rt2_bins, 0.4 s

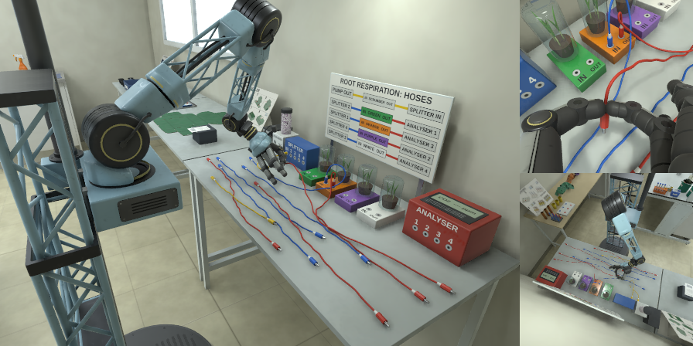R 703 196 96, 56 -48 -68, -73 -67 -13, 0, tips 0 -13 158, 30 96 175, 0 9 160, -30 96 176. Base. Camera -23 -839 659, 46 78 -43, 86 -51 0

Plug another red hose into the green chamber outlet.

0 144 117 154 60 88 189 255 128 128 128 128 128 128 128 128 128 128 128 128 128 128 128
